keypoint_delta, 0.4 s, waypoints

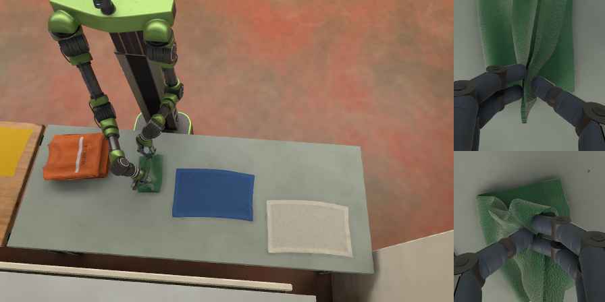R -440 1703 559, 0 100 0, -99 0 10, 0, tips 0 -5 141, 12 9 145, -12 8 145. L -433 1693 719, 0 94 -34, -99 4 11, 4, tips 0 9 143, 12 -11 145, -12 -12 145. Base. Camera 2599, 1 91 40, 100 -2 0

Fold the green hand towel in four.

R546479493499499501499499501t500516492i500485493m500484492 L554479495503500500494500501t500493498i500506498m500506498 B499500500
